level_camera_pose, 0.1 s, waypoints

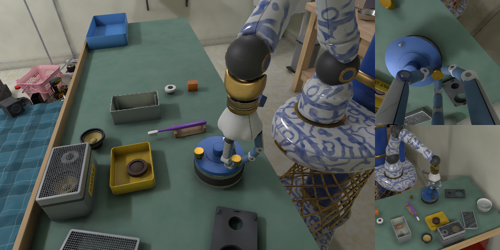R 96 442 391, 1 100 -1, 35 -1 -94, 19, tips 0 -17 146, 16 7 146, -14 10 146. Base. Camera 1413, -3 65 76, 100 4 0
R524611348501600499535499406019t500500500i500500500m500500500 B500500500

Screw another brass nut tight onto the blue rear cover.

R524611348500600499464499407004t500512494i482493490m517488490 B499500500
